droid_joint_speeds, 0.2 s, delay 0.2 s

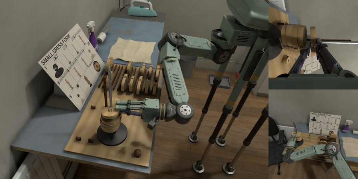R joints -24 111 -113 88 -150 103 21, 719 506 177, 100 -2 -2, 2 0 100, 17. Torso joints 601. Base. Camera 643 1059 756, 3 -76 -65, -100 -8 4

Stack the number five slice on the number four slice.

[0.00, 0.00, 0.00, 0.00, 0.00, 0.00, 0.00, 0.75, 0.000, 0.000, 0.000, 0.00]
